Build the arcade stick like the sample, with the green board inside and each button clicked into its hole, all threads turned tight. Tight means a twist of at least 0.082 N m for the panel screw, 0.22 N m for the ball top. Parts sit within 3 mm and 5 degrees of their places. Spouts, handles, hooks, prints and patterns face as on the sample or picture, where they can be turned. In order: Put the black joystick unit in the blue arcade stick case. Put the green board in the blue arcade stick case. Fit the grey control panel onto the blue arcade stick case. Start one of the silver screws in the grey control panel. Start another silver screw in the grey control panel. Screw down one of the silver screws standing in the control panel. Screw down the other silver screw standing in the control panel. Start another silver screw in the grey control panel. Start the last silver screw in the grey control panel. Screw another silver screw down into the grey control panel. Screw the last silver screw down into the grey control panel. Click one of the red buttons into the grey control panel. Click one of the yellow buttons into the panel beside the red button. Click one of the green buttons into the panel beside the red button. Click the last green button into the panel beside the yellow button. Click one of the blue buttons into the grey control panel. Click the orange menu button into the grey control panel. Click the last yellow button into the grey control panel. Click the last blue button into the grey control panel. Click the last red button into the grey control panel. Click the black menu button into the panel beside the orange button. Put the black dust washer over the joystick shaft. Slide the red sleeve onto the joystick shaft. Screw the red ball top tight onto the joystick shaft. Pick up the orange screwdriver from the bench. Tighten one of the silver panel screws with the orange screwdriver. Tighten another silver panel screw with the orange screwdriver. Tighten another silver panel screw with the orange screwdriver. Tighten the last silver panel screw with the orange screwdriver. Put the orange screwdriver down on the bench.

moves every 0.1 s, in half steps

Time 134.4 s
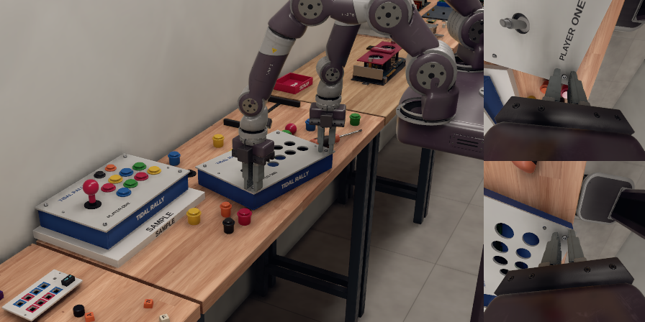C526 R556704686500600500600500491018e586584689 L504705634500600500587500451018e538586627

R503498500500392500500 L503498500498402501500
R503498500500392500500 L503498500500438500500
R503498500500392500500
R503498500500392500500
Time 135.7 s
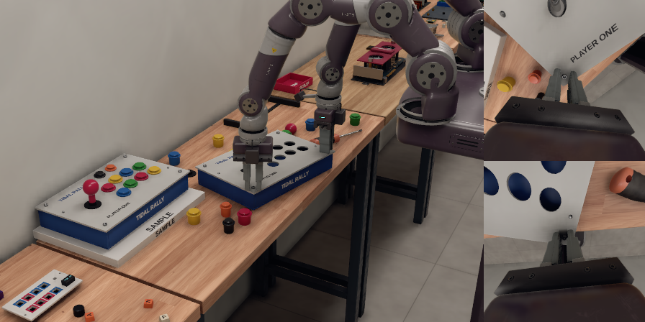C526 R556703686500600500548500588009e586584689 L504705634499600500599501484018e538586627

R503498500501608502500 L503496500500602500500
R503500500501608502500 L503496500498604501500
R503500500500608500500 L503496500498606501500
R503500500500608500500 L503496500500606500500
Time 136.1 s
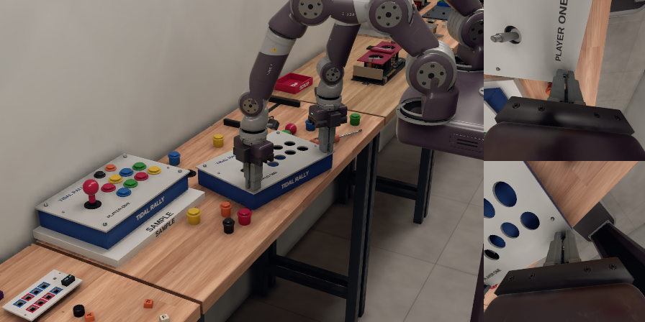C526 R556703686500600500596500528008e586584689 L504705634499600500561501421008e538586627

R503500500500608500500 L503496500500604500500
R503500500500608500500 L503496500500604500500
R503500500500608500500 L503496500500606500500
R503500500500608500500 L503496500500604500500
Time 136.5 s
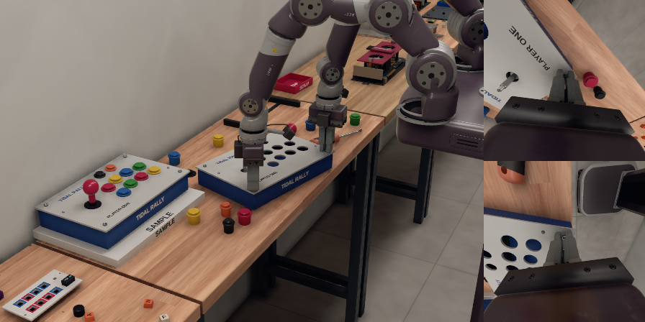C526 R556703686500600500587500451008e586584689 L504705634499600501488501401008e538587626

R503500500501608502500 L503496500500604500500
R503500500501608502500 L503496500498604501500
R503500500500608500500 L503496500498604501500
R503500500500608500500 L503496500500606500500
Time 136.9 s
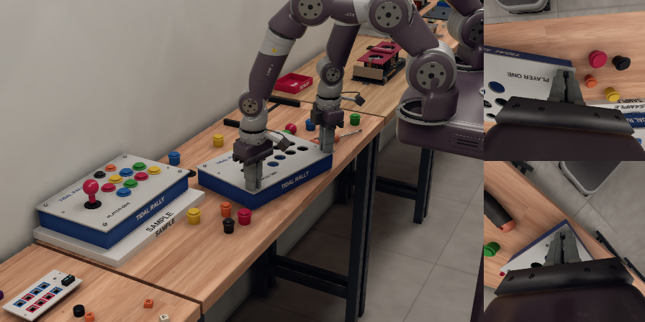C526 R556703686500600501527501404008e586584689 L504705634499600500423500436009e538587627

R503500500500608500500 L503496500500606500500
R503500500500608500500 L503496500500606500500
R503500500500608500500 L503496500500606503500
R503500500501608502500 L503498500501604502500
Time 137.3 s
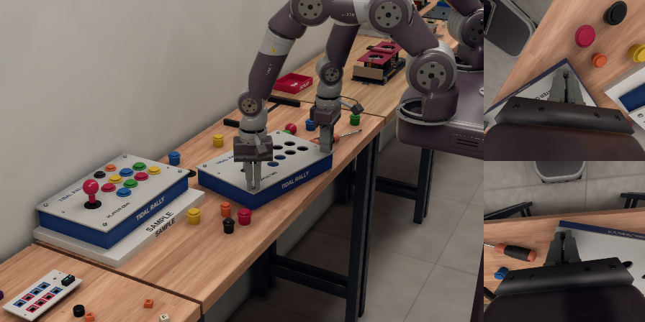C526 R556703686501600501451501413008e586585689 L504705634500600500400500508008e538586627

R501500502501610502500 L503498500500604500500
R501500502500610500500 L503498500500606500500
R501500502500610500500 L503498500500606500500
R503500500501610502500 L503498500500606500500
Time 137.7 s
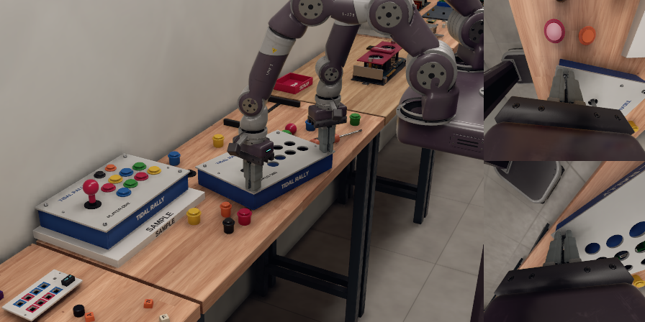C526 R556703686501600500403501475008e586585689 L504705634500600500433500575008e538587627

R503500500501608502500 L503498500500606500500
R503500500501608502500 L503498500500598500500
R503500500500610500500 L503498500500562500500
R503500500500610500500
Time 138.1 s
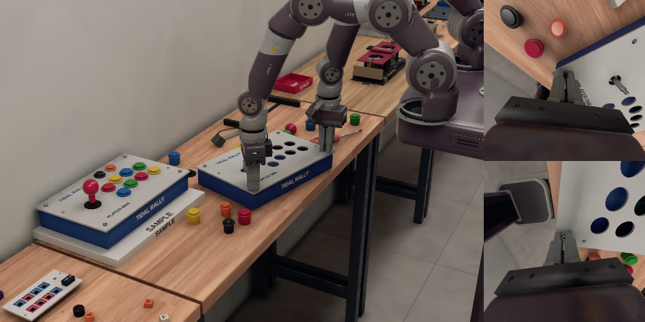C526 R556703686501600500414500551008e586585689 L504705634500600500492500600008e538587627

R503500500500608500500 L503498500501504502500
R503500500501602502500
R503500500501566502500
R503500500500526500500
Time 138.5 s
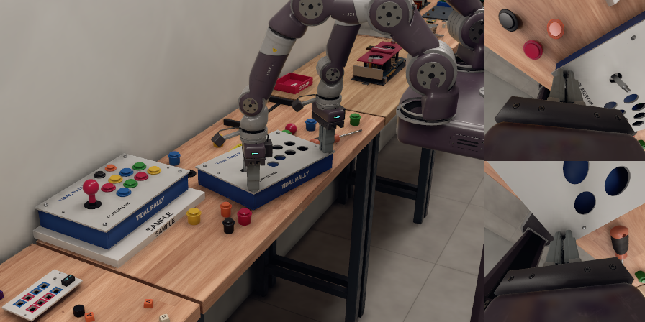C526 R556703686500600500464500593008e586584689 L504705634499600500494500600008e538586627

hold
R503500500
R503500500500498500512 L503498500500500500524
hold
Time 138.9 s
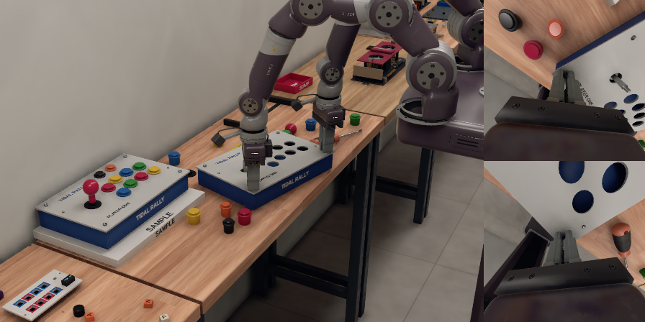C526 R556703686500600500466500594019e586584689 L504705634499600500494500600023e538586627

hold
hold
R501496502 L503494500498498501500
R503480500500496500500 L502478499498492501500
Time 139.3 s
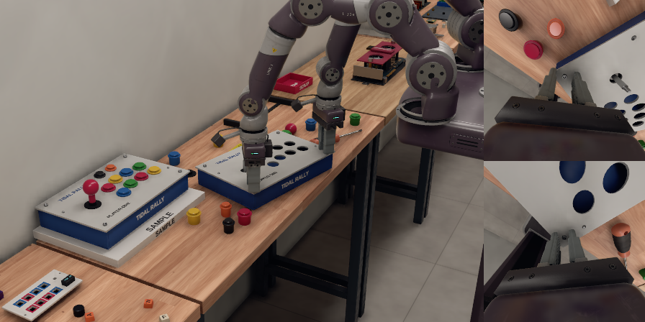C526 R556703686500600500466500594020e586585689 L504705634499600500493500600032e538586627

R505462504500492500500 L500462493500486500500
R516448515498480501500 L492462469500476500500
R531442529500470500500 L484476445500466500500
R541446539500464500500 L480502433500462500500
